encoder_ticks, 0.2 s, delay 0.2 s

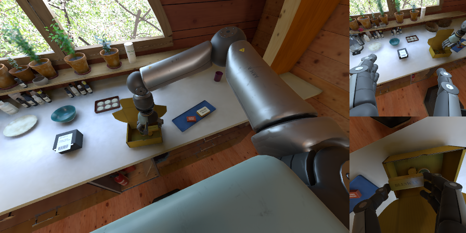R joints 102 15 -111 103 -70 -1 103, 510 -39 113, 15 -1 -99, 27 96 3, 70, tips 0 -46 145, 23 40 147, 0 42 147, -23 35 147. L joints 112 146 -52 137 -76 44 171, 241 472 427, 82 -24 -52, -33 -94 -9, 126, tips 0 76 145, 23 -74 147, 0 -74 147, -23 -74 147. Torso joints 715. Base. Head -21 51. Camera 123 -26 658, 58 -23 -78, -36 -93 0
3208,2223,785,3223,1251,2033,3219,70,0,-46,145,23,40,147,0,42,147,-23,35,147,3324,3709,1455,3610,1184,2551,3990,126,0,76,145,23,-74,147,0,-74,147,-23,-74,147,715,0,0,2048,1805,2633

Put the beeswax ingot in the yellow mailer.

3209,2117,771,3072,1270,2158,3219,55,0,-37,145,23,33,147,0,35,146,-23,35,146,3324,3710,1459,3612,1184,2553,3992,126,0,76,145,23,-74,147,0,-74,147,-23,-74,147,714,0,0,2048,1805,2633
